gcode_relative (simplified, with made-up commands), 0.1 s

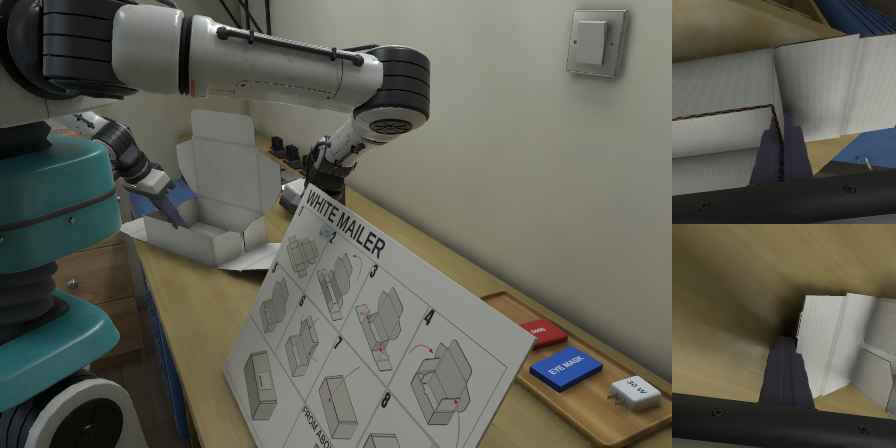R 454 -146 20, 2 42 -91, 6 91 42, 0. L 493 226 19, 48 -3 -88, 7 100 0, 2. Base. Camera -289 -738 494, 77 51 -38, 54 -84 -3

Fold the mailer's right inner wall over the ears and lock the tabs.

T1 G91 G1 X0.7 Y11.0 Z10.4 A4.7 B-0.4 C0.0 S0.7
T2 G91 G1 X0.0 Y0.0 Z0.0 A0.0 B0.0 C0.0 S0.0
